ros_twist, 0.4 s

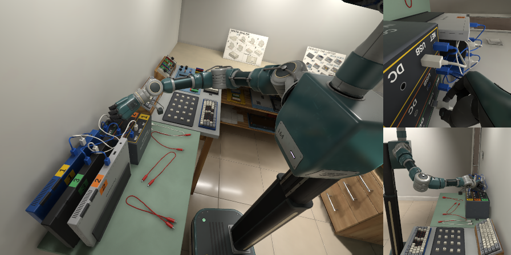R 674 -249 180, 81 -6 -59, 15 98 10, 2, tips 14 35 124, 16 60 125, 7 45 62, -10 43 56, -22 41 51. Base. Camera 440 329 716, -14 -72 -68, -99 4 16

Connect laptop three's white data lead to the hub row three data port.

twist: {linear: {x: 0.001, y: 0.001, z: -0.016}, angular: {x: 0.00, y: 0.00, z: 0.00}}
gripper: {position: 0.000}
thumb: {thumb_x: 0.005, thumb_y: 0.002, thumb_z: -0.001}
index: {index_x: 0.000, index_y: 0.000, index_z: 0.000}
middle: {middle_x: 0.000, middle_y: 0.000, middle_z: 0.000}
ring: {ring_x: 0.000, ring_y: 0.000, ring_z: 0.000}
little: {little_x: 0.000, little_y: 0.000, little_z: 0.000}
cmd_vel: {linear: {x: 0.000, y: 0.000}, angular: {z: 0.000}}
